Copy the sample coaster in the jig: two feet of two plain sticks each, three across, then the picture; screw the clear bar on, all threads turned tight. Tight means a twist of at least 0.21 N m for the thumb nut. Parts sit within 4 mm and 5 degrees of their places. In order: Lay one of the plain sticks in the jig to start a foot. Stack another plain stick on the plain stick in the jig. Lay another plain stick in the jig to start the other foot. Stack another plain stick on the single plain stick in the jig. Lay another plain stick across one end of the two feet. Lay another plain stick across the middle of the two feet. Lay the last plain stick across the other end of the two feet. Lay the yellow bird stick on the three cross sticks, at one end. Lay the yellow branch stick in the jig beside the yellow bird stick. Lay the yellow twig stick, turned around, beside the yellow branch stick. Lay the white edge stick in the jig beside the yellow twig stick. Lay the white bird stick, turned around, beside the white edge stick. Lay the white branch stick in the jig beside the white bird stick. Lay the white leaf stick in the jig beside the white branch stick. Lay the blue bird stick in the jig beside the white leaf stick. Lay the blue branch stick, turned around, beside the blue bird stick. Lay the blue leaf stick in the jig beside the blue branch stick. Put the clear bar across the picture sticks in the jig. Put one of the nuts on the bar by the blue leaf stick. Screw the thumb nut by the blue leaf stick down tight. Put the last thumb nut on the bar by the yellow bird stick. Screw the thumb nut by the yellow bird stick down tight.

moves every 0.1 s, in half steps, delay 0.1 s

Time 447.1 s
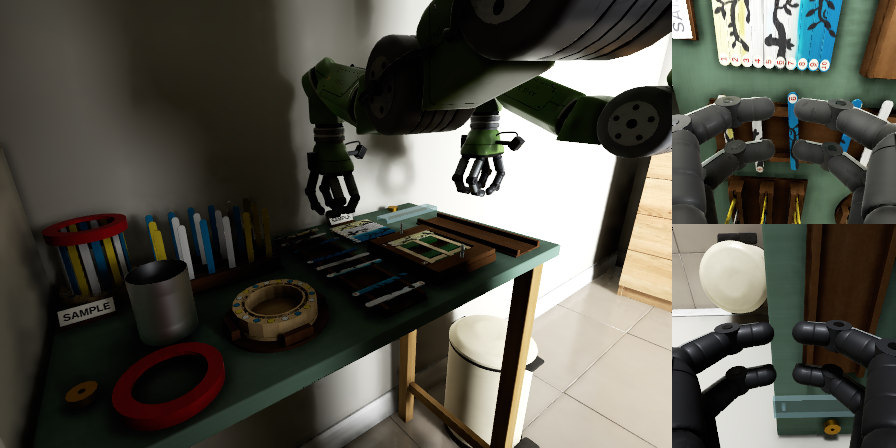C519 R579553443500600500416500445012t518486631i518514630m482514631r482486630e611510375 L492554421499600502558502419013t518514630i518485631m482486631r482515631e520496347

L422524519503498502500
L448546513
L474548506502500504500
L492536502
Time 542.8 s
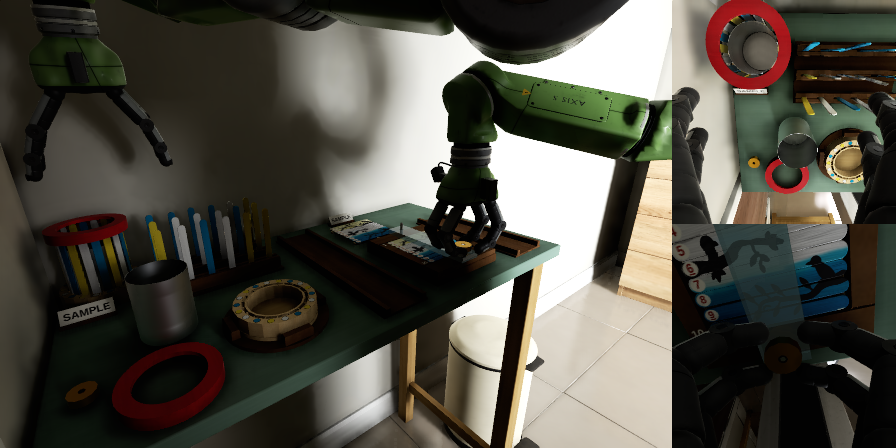C519 R550562384500600500588500547019t519483630i518517631m482517631r482483631e621509354 L418515368491598515584500554126t518574646i518426647m482426647r482574647e491473325

R503500499499376502500t500503500i500497500m500497500r500503500
R503500499500376500500t500505500i500495500m500495500r500505500
R503500499500384500500i500495500m500495500r500505500
R503498499500426500500t500504500i500495500m500495500r500505500
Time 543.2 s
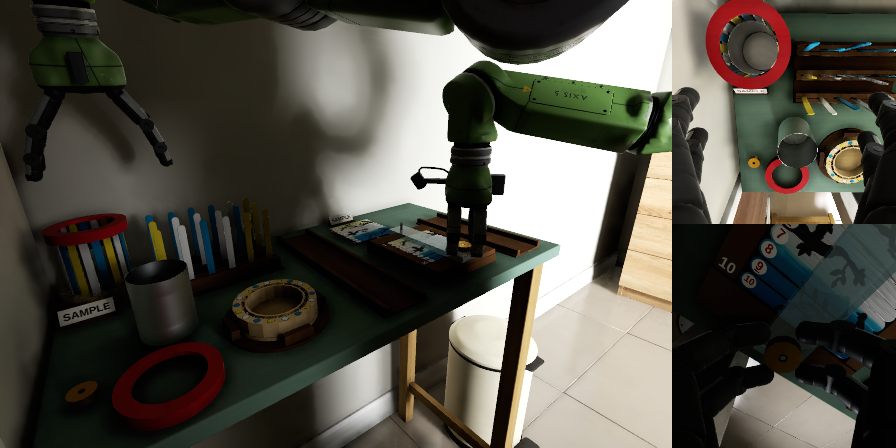C519 R550562384500600500529500596016t519484630i518516631m482516631r482484631e621506354 L418515368491598515584500554126t518574646i518426647m482426647r482574647e491473325

R503498499500470500500t500503500i500495500m500495500r500505500
Rt500503500i500495500m500495500r500505500
Rt500503500i500495500m500495500r500505500
R503500499500510500500t500504500i500495500m500495500r500505500
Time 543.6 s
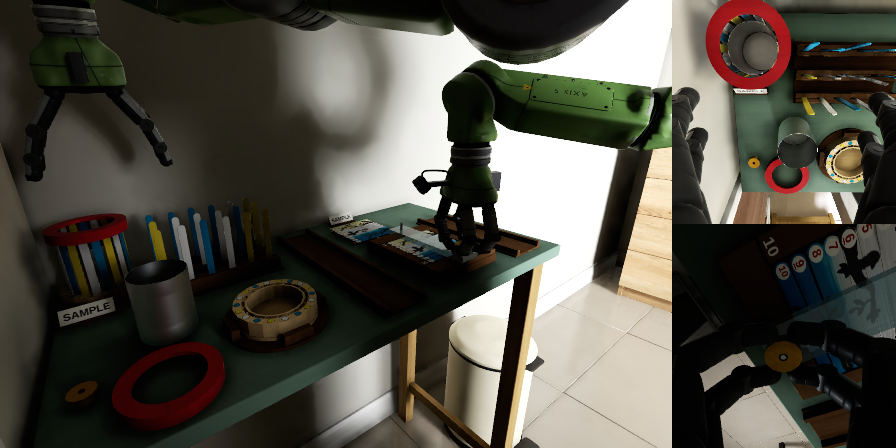C519 R550562384500600500485500599005t519489630i518510631m482510631r482490631e621505354 L418515368491598515584500554126t518574646i518426647m482426647r482574647e491473325

R502500501500550500500t500504500i500495500
R502500501500594500500t500504500
R503500499502620501500t500502498i500495497m500494496r500506496
R503500499502624501500t500509493i500486490m500484489r500515490
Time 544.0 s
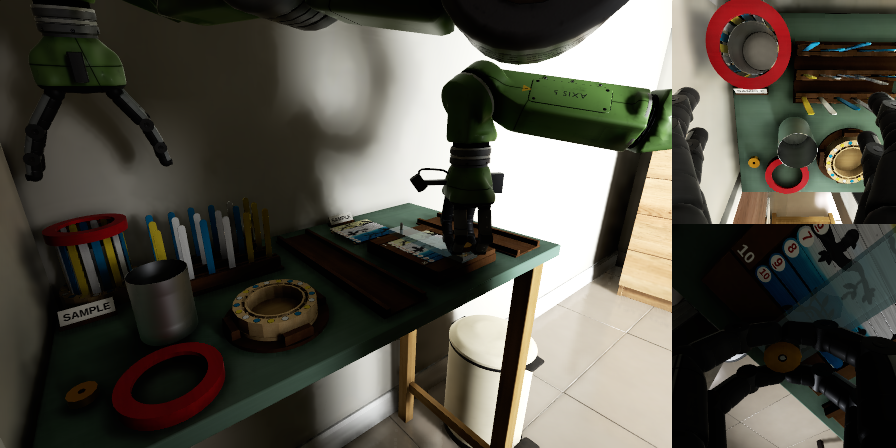C519 R550562384500600500518500598000t519492631i518506631m482507632r482493632e621506354 L418515368491598515584500554126t518574646i518426647m482426647r482574647e491473325

R501500498500624500500t500515488i500478482m500476481r500523482
R500498500499624502500t500517487i500476480m500475480r500524480
R502498501500626500500t500515489i500478482r500524481
R502498501500626500500
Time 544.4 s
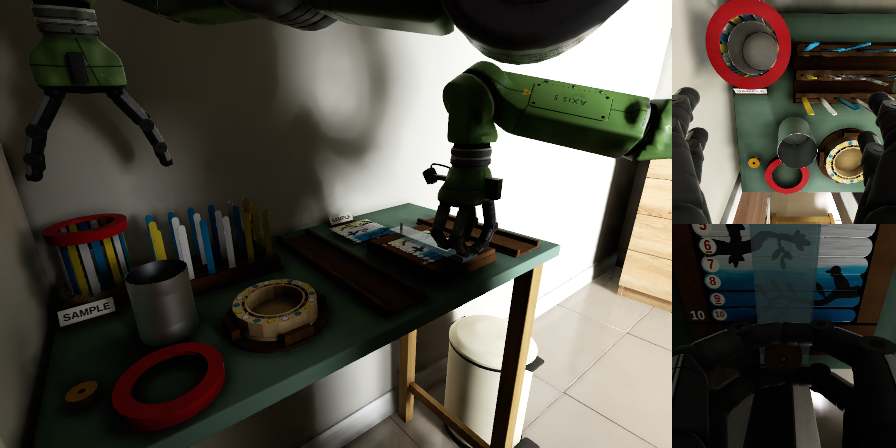C519 R551562384500600500588500548000t519495629i518503630m482505630r482496630e621510354 L418515368491598515584500554126t518574646i518426647m482426647r482574647e491473325

R500498500500624500500t499515489i500477481r500524480
R502498501500624500500m500475479
R502498501500624500500t500516488r500525479
R502498501500626500500t500513491i500481485m500479484r500521484
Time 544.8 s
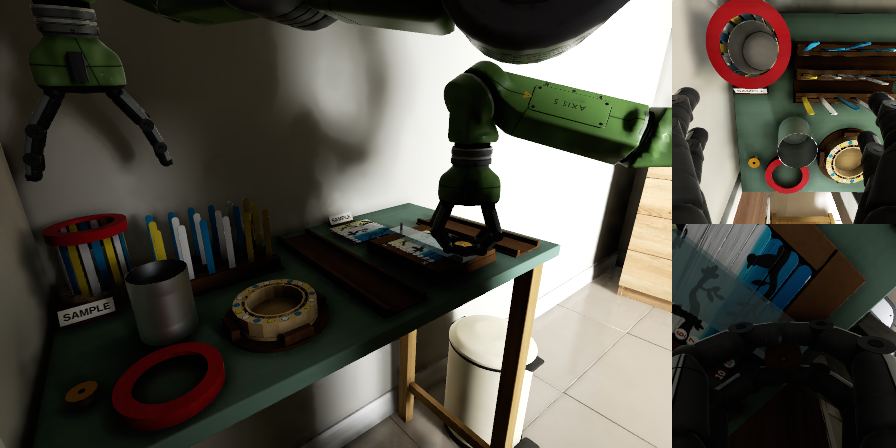C519 R551562384500600500593500462000t518495630i518503630m482505631r482496631e621513354 L418515368491598515584500554126t518574646i518426647m482426647r482574647e491473325

R502500501500624500500t500512491i500482486m500480485r500519485
R502500501500624500500t500510493i500485489m500483488r500516488
R502500501500624500500i500486489
R502500501500626500500
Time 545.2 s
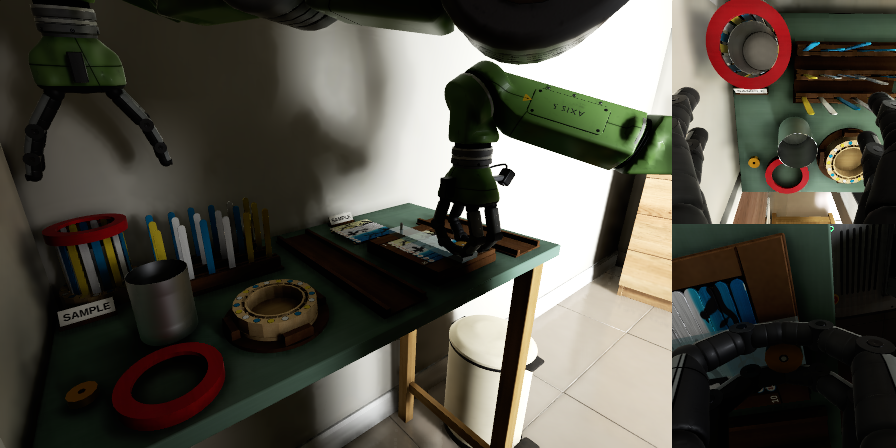C519 R550562384499600500529500404000t518495630i518503630m482505631r482496631e620516355 L418515368491598515584500554126t518574646i518426647m482426647r482574647e491473325

R502500501498624499500i500485489
R502500501498624499500
R502500501500624500500i500486489
R502500501500626500500
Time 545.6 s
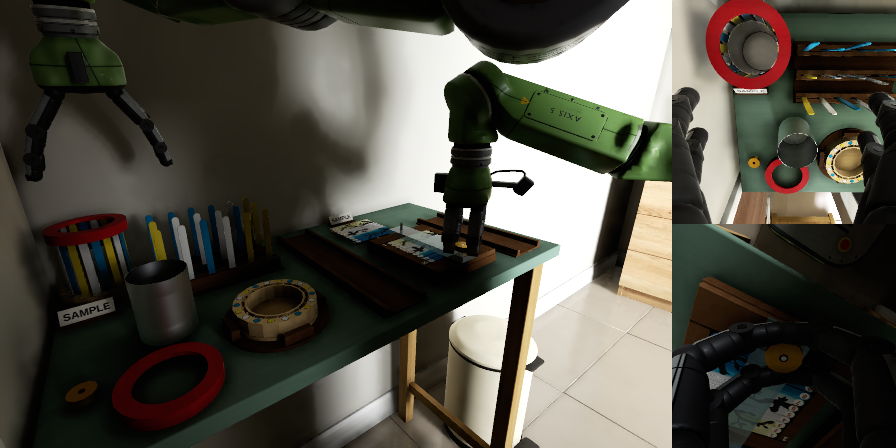C519 R550562384500600500444500417000t519495630i518503631m482505631r482496631e619519355 L418515368491598515584500554126t518574646i518426647m482426647r482574647e491473325

R502500501500624500500
R503500502500624500500
R503500502500624500500
R503500502500626500500m500484488r500515488
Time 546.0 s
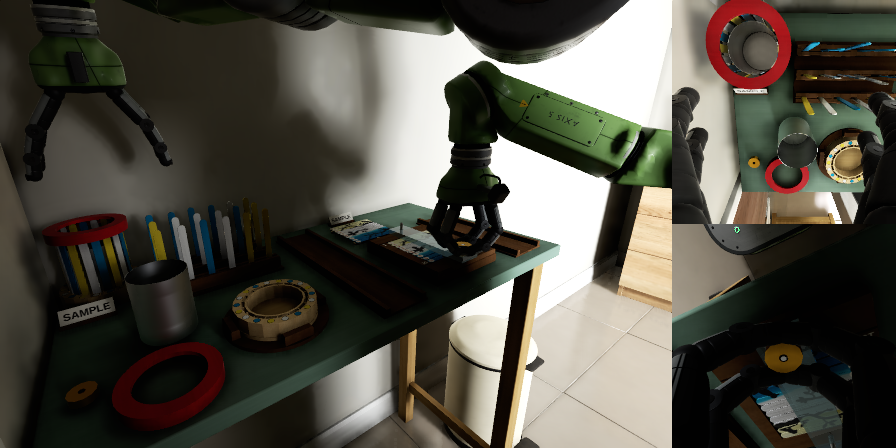C519 R550562384500600500400500491000t519495630i518503631m482505631r482496631e619522355 L418515368491598515584500554126t518574646i518426647m482426647r482574647e491473325

R502500501500626500500t500505495i500492493m500490492r500509492
R502500501500616500500t500495499i500505498m500502497r500497497
R504500501499574502500t500489501i500513500m500511500r500488500
R503498499499530502500t500489501i500514501m500512500r500487500
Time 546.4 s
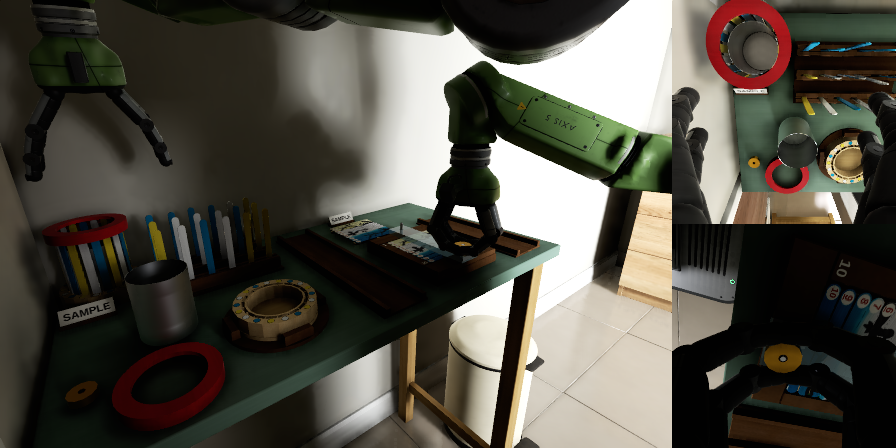C519 R550562384500600500429500570000t519494630i518503630m482505630r482496630e618524356 L418515368491598515584500554126t518574646i518426647m482426647r482574647e491473325

R503498499500506500500t500491501i500513502m500512501r500488502
Rt500496500i500508501m500506501
Rt500499500i500503500m500502500r500498500
R503500499500492500500
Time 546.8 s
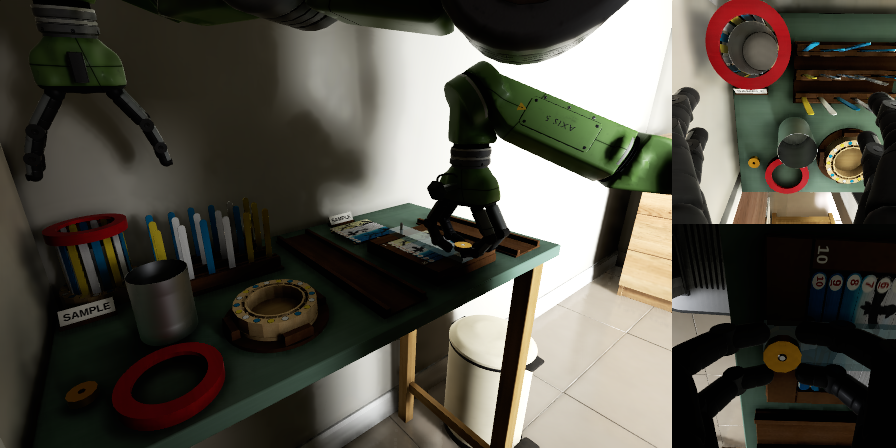C519 R550562384500600500439500579018t519483631i518517631m482517630r482483631e618524356 L418515368491598515584500554126t518574646i518426647m482426647r482574647e491473325

R503500499500450500500i500499500
R503498499500404500500
R503498499500380500500
R503500499500376500500
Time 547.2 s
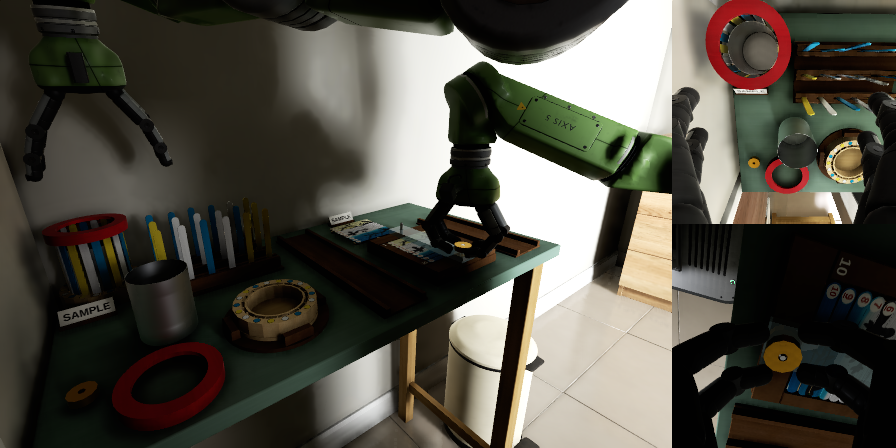C519 R550562384500600500416500555019t519483631i518518631m482517630r482483630e618523356 L418515368491598515584500554126t518574646i518426647m482426647r482574647e491473325

R501500498500376500500
R501498498499376502500
R501498498499376502500
R504500501500376500500
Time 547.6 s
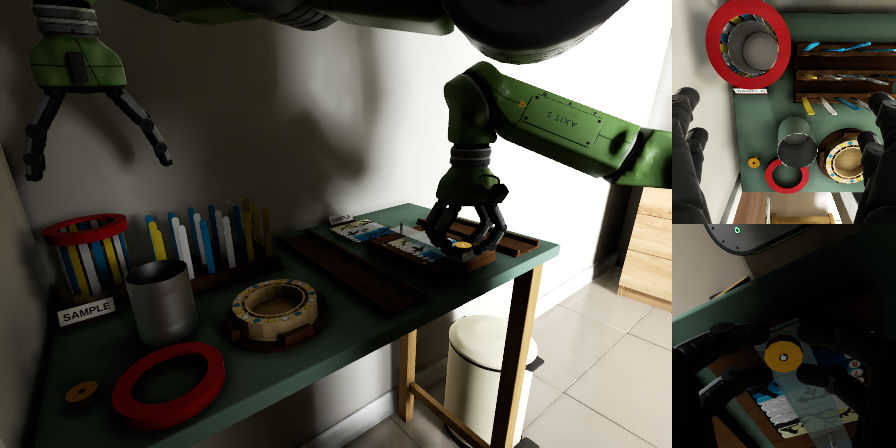C519 R550562384500600500405500470018t519483631i518517631m482517630r482483630e619521355 L418515368491598515584500554126t518574646i518426647m482426647r482574647e491473325

R503500499502376501500
R503498499502376501500
R503498499500376500500
R503500499500376500500
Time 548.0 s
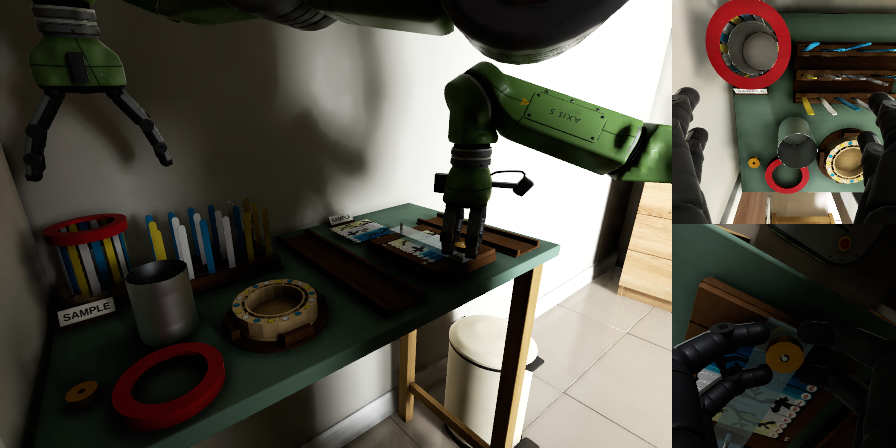C519 R550562384500600500463500407018t519483631i518517631m482517630r482483630e619519355 L418515368491598515584500554126t518574646i518426647m482426647r482574647e491473325

R501500498500376500500
R503500499500376500500
R503498499500376500500
R503498499501376503500
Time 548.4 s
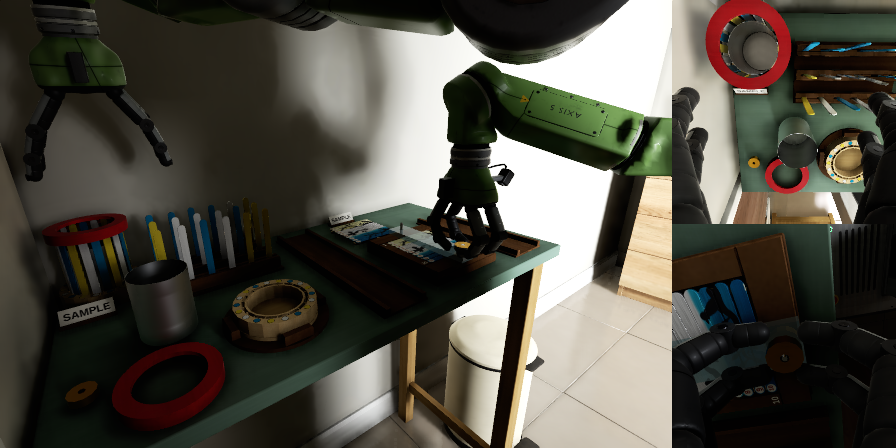C519 R550562384500600500539500408018t519483631i518517631m482517630r482483630e620516355 L418515368491598515584500554126t518574646i518426647m482426647r482574647e491473325

R503500499501376503500
R503500499502376501500
R503498499500376500500
R503498499500374500500
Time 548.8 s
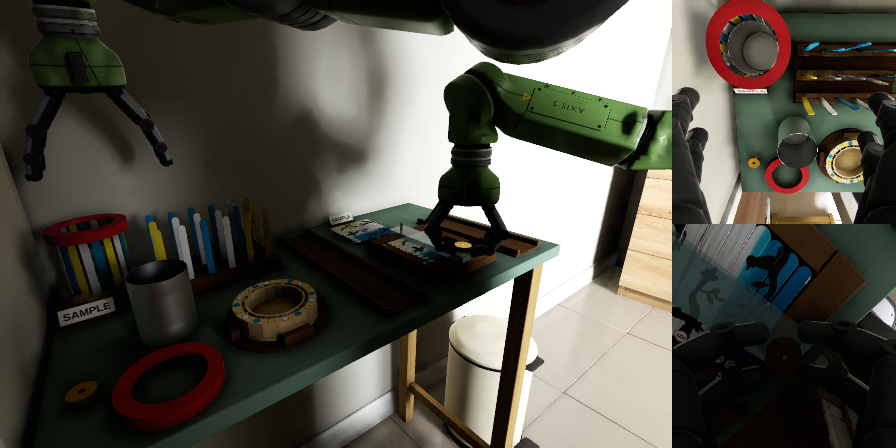C519 R550562384500600500598500483018t519483631i518517631m482517630r482483630e621514354 L418515368491598515584500554126t518574646i518426647m482426647r482574647e491473325

R502498501500376500500
R501500498500376500500
R503500499502376501500
R503500499501376503500t500503500i500497500m500497500r500502500
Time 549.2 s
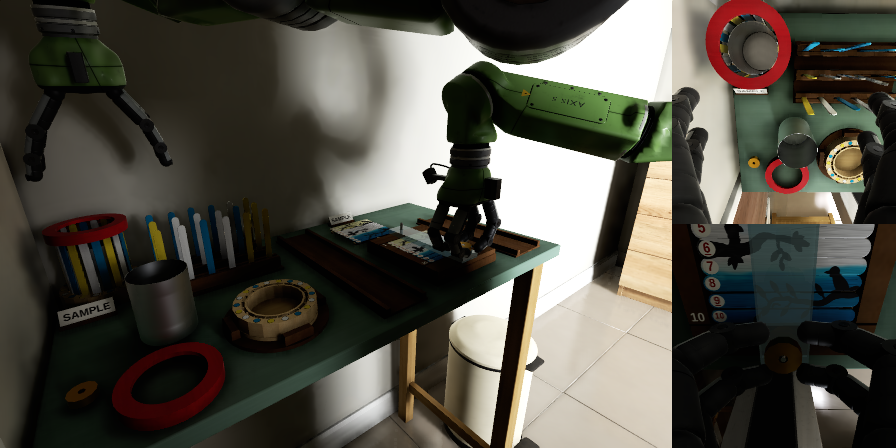C519 R550562384500600500582500557018t519483631i518517631m482517630r482483630e621510354 L418515368491598515584500554126t518574646i518426647m482426647r482574647e491473325

R503498499499376502500t500505500i500495500m500495500r500505500
R503498499500384500500i500495500
R503500499500424500500t500504500i500495500m500495500r500505500
Rt500503500i500495500m500495500r500505500
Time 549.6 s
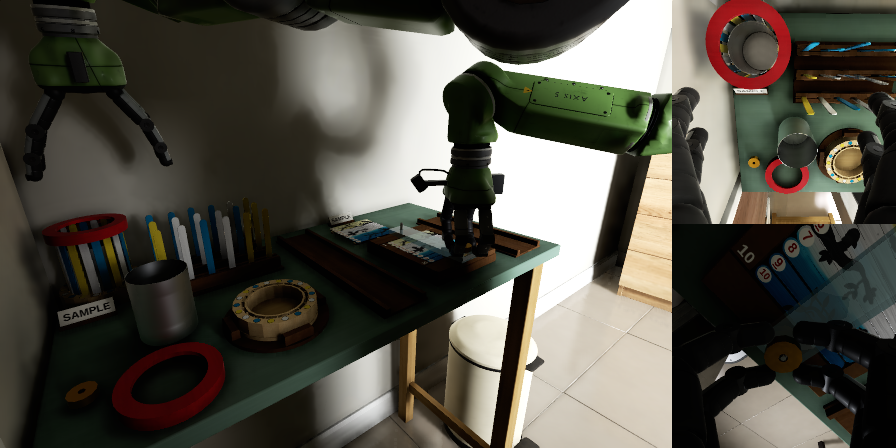C519 R550562384500600500508500600012t519486631i518514631m482514630r482485630e621507354 L418515368491598515584500554126t518574646i518426647m482426647r482574647e491473325

Rt500503500i500495500m500495500r500505500
R503498499500500500500t500503500i500495500m500495500r500505500
Rt500504500i500495500m500495500r500505500
Rt500504500r500505500
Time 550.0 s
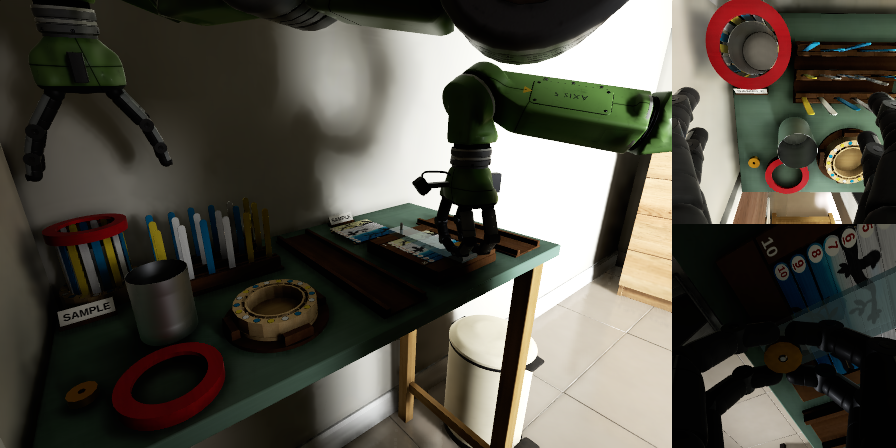C519 R550562384500600500485500599003t519490631i518509631m482509631r482491630e621506354 L418515368491598515584500554126t518574646i518426647m482426647r482574647e491473325

R503500499500508500500t500505500m500497500
R503500499500550500500t500504497i500493496m500494496r500506496
R503500499500596500500t500510492i500483488m500484489r500516489
R502500501500620500500t500515487i500476481m500475481r500524481
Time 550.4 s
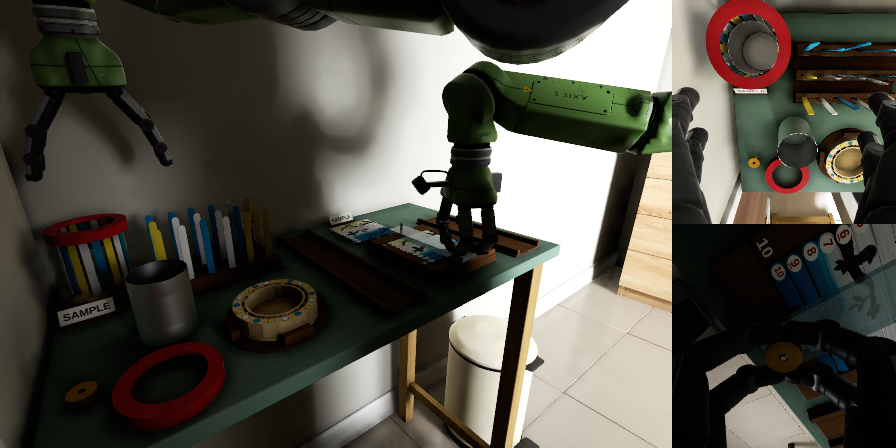C519 R550562384500600500498500600000t519494632i518506631m482507631r482494631e621507354 L418515368491598515584500554126t518574646i518426647m482426647r482574647e491473325

R502498501500624500500t500516488i500476481m500476481r500523481
R503498499502624501500
R501498498502624501500m500476480r500524481
R500498500500624500500i500477480
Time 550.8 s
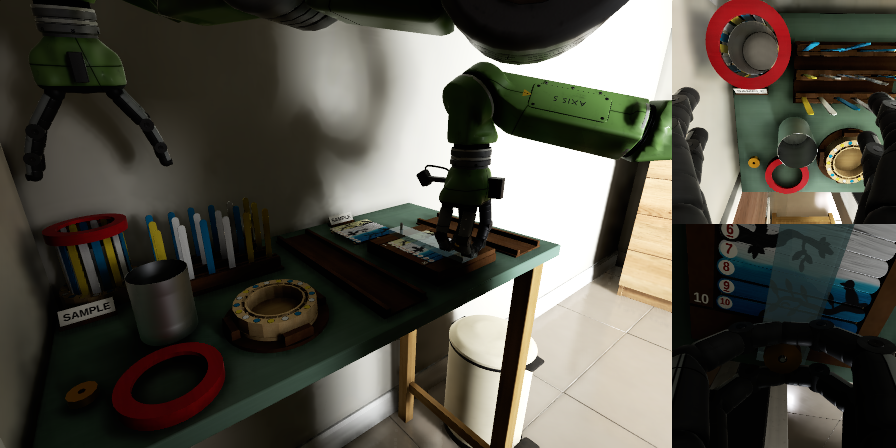C519 R551562384500600500575500566000t519495630i518503630m482504630r482495630e621510354 L418515368491598515584500554126t518574646i518426647m482426647r482574647e491473325

R500498500500624500500t500513490i500481484m500479484r500521484
R502498501500624500500t500512491i500482486m500481486r500519486
R502500501500624500500i500483486
R502500501500626500500t499516487i500476480m500475479r500524480
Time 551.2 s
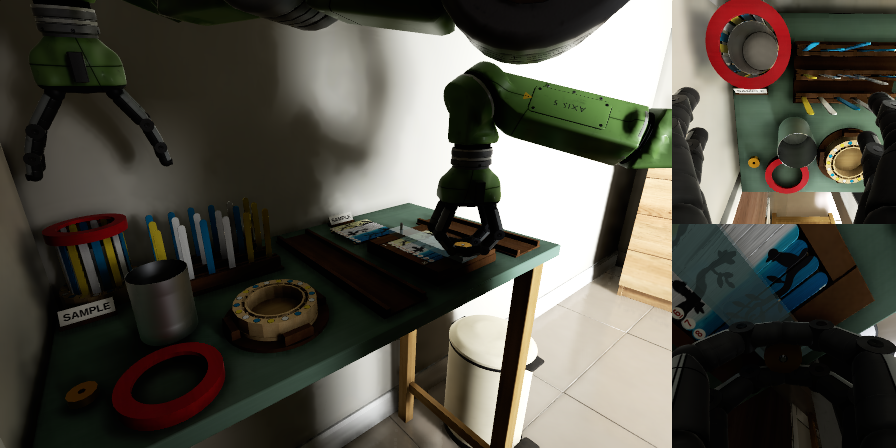C519 R551562384500600500599500484000t519495630i518503630m482505631r482496631e621514354 L418515368491598515584500554126t518574646i518426647m482426647r482574647e491473325

R502498501500626500500t499512491i500483486m500481486r500519486
R502500501500624500500t500511492i500483487m500482487r500518487
R502500501500624500500i500485488m500483488r500516488
R502500501500624500500
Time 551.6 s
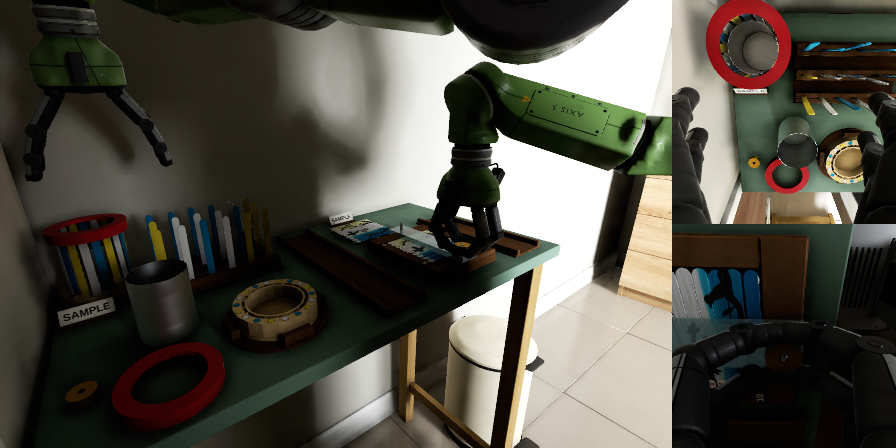C519 R550562384500600500549500413000t518495630i518503631m482505631r482496631e620517355 L418515368491598515584500554126t518574646i518426647m482426647r482574647e491473325

R502500501500626500500t500510493i500485489
R502500501500624500500
R502500501498624499500r500516489
R502500501498624499500i500486489m500484489
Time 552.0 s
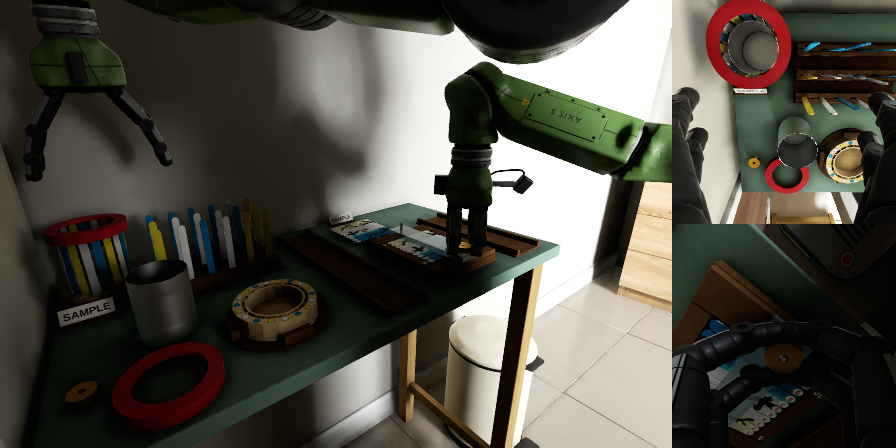C519 R550562384500600501464500407000t519495630i518503631m482505631r482496631e619520355 L418515368491598515584500554126t518574646i518426647m482426647r482574647e491473325

R502500501500626500500r500515489
R503500502500624500500
R503500502500624500500
R502500501500624500500
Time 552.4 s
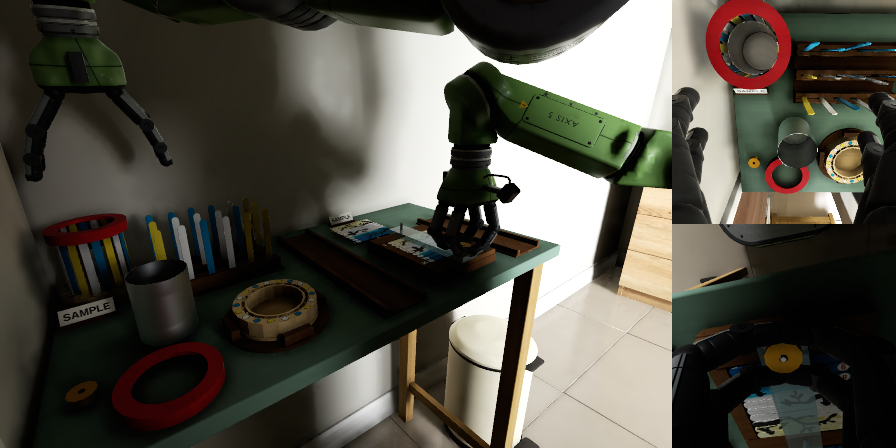C519 R550562384500600500409500459000t519495630i518503631m482505631r482496631e619522355 L418515368491598515584500554126t518574646i518426647m482426647r482574647e491473325

R502500501500624500500t500509493m500485489
R504500501500624500500t500504496i500493493m500491493r500509493
R504500501500618500500t500495499i500505498m500503498r500497498
R503500499500576500500t500489501i500513500m500511500r500488500
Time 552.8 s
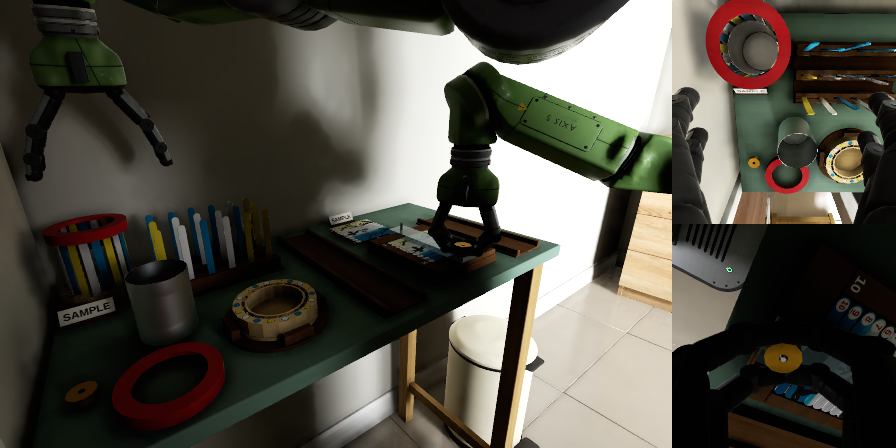C519 R550562384500600500416500555000t519495630i518503631m482505631r482496631e618524356 L418515368491598515584500554126t518574646i518426647m482426647r482574647e491473325

R503498499499530502500t500488502i500514501m500512501r500487501
R503498499t500490501i500513502m500511501r500487502
Rt500496500m500505500r500492501
Ri500502500r500498500
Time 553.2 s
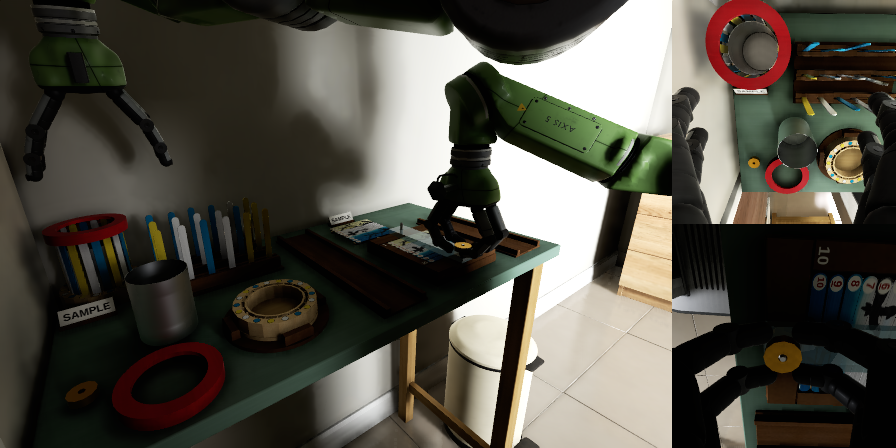C519 R550562384500600500439500579015t519484631i518515631m482515631r482485631e618524356 L418515368491598515584500554126t518574646i518426647m482426647r482574647e491473325

R503500499500492500500
R503500499500450500500
R503500499500406500500
R503498499500380500500
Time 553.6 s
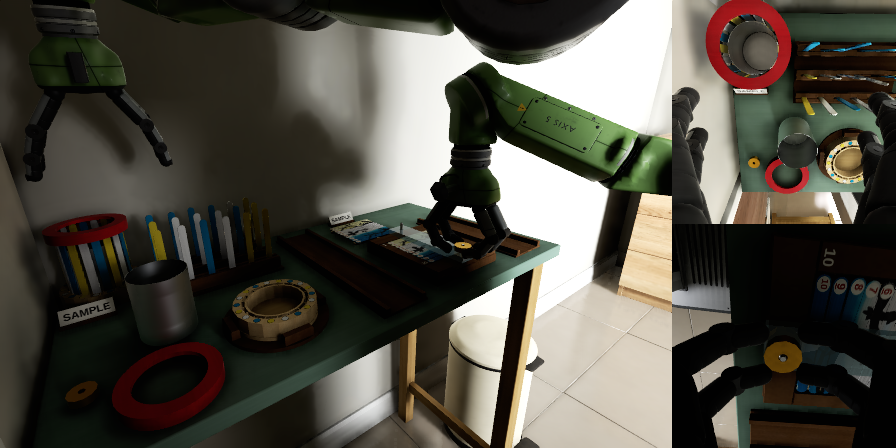C519 R550562384500600500429500571019t519483631i518518631m482517630r482482631e618524356 L418515368491598515584500554126t518574646i518426647m482426647r482574647e491473325

R503498499500376500500
R503500499500376500500
R503500499500376500500
R501498498502376501500
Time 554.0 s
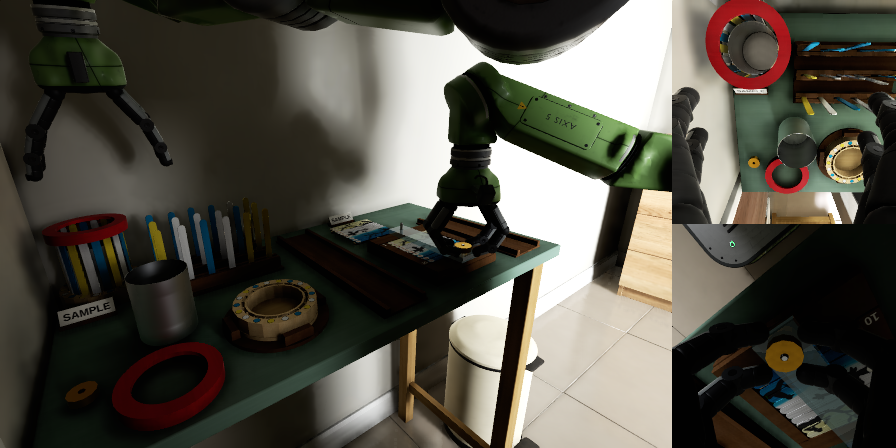C519 R551562384500600500400500492019t519482631i518517631m482517630r482483631e618522355 L418515368491598515584500554126t518574646i518426647m482426647r482574647e491473325

R501498498499376502500
R503500499500376500500
R502498501500376500500
R502498501500374500500
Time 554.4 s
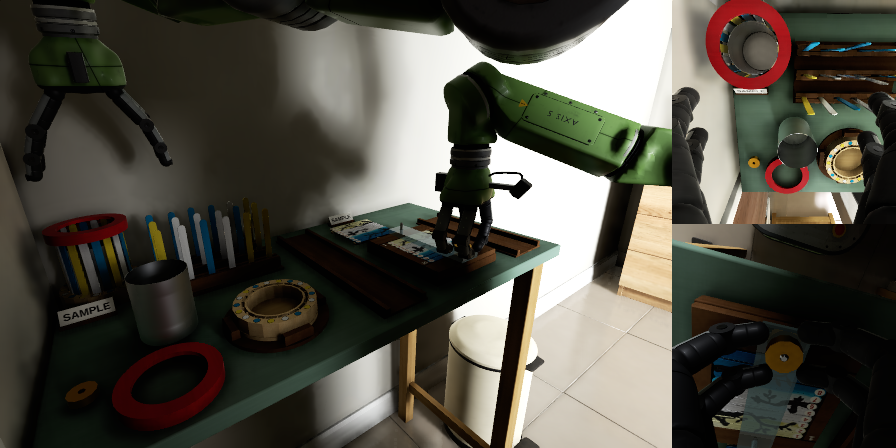C519 R550562384500600500443500418019t519482631i518517631m482517630r482483631e619520355 L418515368491598515584500554126t518574646i518426647m482426647r482574647e491473325

R503500499500374500500
R503500499501376503500
R503498499499376502500
R503498499500376500500
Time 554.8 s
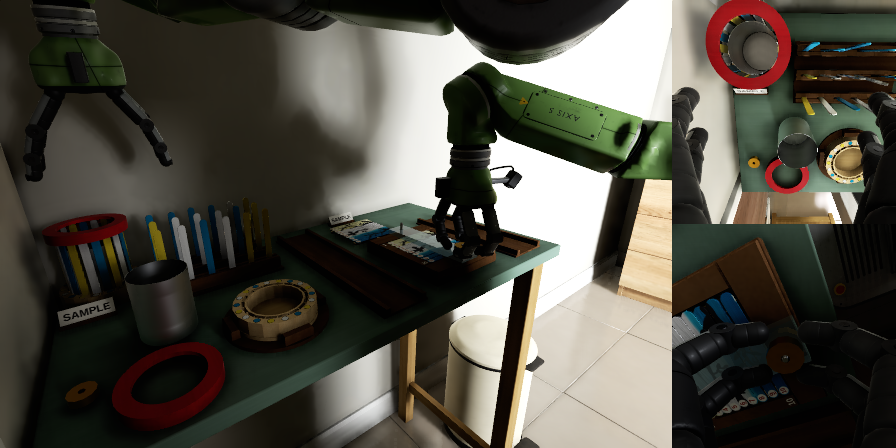C519 R550562384500600500529500404019t519482631i518517631m482517630r482483631e620518355 L418515368491598515584500554126t518574646i518426647m482426647r482574647e491473325

R501498498502376501500
R501500498502376501500
R503500499500376500500
R503498499500376500500
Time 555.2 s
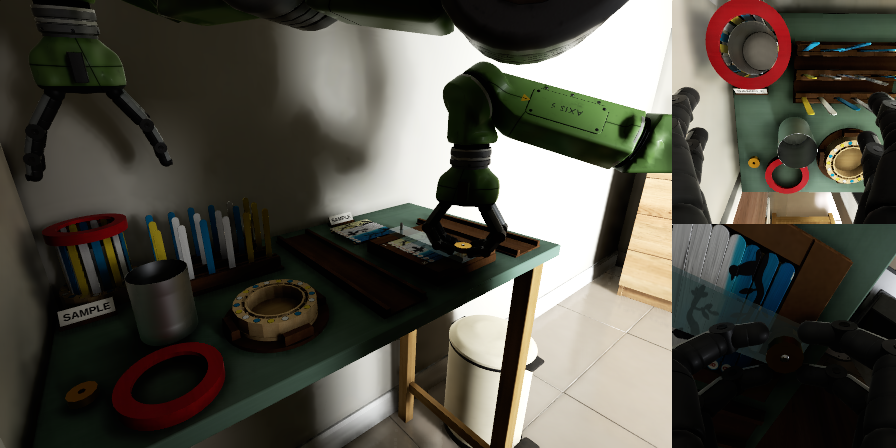C519 R550562384500600500592500462019t519482631i518517631m482517630r482483631e620515355 L418515368491598515584500554126t518574646i518426647m482426647r482574647e491473325

R503498499499376502500
R503498499499376502500
R503498499500376500500
R503500499502376501500
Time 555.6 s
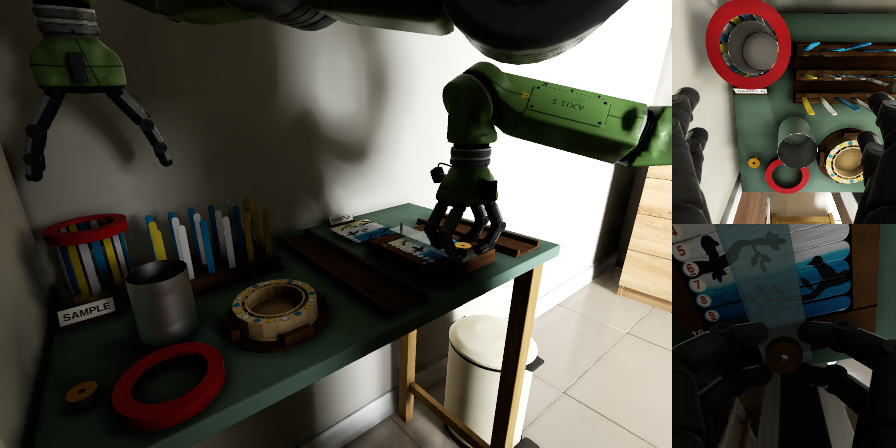C519 R550562384500600500588500548019t519482631i518517631m482517630r482483631e621512355 L418515368491598515584500554126t518574646i518426647m482426647r482574647e491473325

R503500499502376501500t500504500i500497500m500497500r500503500
R503500499500376500500t500506500i500495500m500495500r500505500
R503498499500384500500i500495500r500505500
R502498501499424502500t500504500i500495500m500495500r500505500
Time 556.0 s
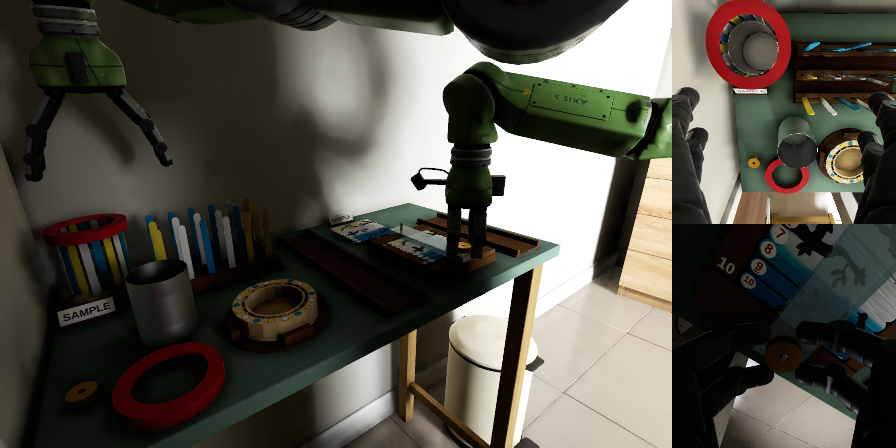C519 R550562384500600500529500596016t519484631i518516631m482516630r482484631e621508354 L418515368491598515584500554126t518574646i518426647m482426647r482574647e491473325

Rt500503500i500495500m500495500r500505500
R503500499500496500500t500503500i500495500m500495500r500505500
Rt500503500i500495500m500495500r500505500
R503500499500508500500t500504500i500495500m500495500r500505500e500490500 Le499502502
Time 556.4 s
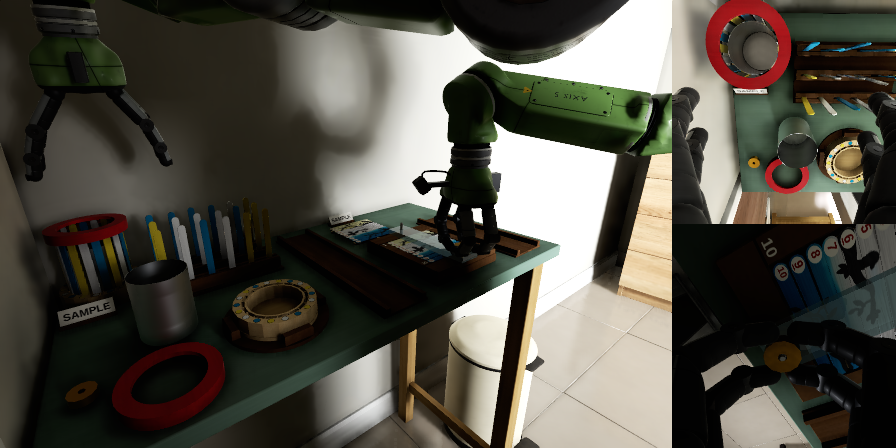C519 R550562384500600500485500599004t519490631i518510631m482509631r482490631e621507354 L418515368491598515584500554126t518574646i518426647m482426647r482574647e491473325

R503498499500550500500t500504500i500496500r500505500
R503498499500594500500t500500499i500499499m500499499r500502499
R503500499500618500500t500507495i500489493m500489493r500511493
R502500501500624500500t500513490i500480485m500480485r500520485
